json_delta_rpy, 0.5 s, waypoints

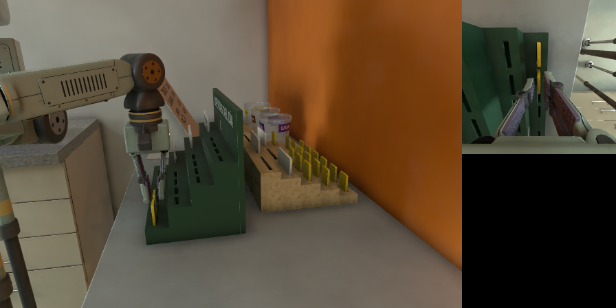R 427 -224 75, 0 0 -100, -94 33 0, 16. Base. Camera 268 -890 359, 44 85 -30, 88 -47 -4

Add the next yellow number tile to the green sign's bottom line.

{"arm": {"position": {"x": 0.0, "y": 0.0, "z": 19.1}}, "base": {"forward": -0.4, "left": -0.4, "turn_left": 0.0}}
